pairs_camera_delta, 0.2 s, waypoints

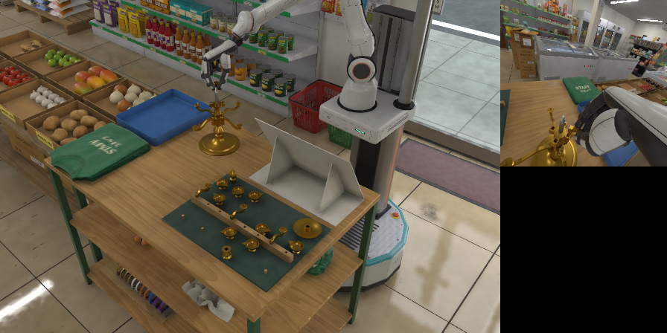R -141 -339 2031, -1 95 30, -100 0 -5, 2, tips 22 55 176, 33 78 177, 8 78 177, -14 61 79, -31 60 73. Base. Camera 2041, -1 -79 -61

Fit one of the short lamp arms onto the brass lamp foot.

position x=+0 y=+2 z=-1 rotation rx=-0.5 ry=-0.4 rz=-0.3 grip=-2 thumb thumb_x=+2 thumb_y=+24 thumb_z=-9 index index_x=-3 index_y=-11 index_z=-5 middle middle_x=+0 middle_y=-10 middle_z=-5 ring ring_x=+0 ring_y=+0 ring_z=+0 little little_x=+1 little_y=+0 little_z=+0 | base forward=+0 left=+0 turn_left=+0.0
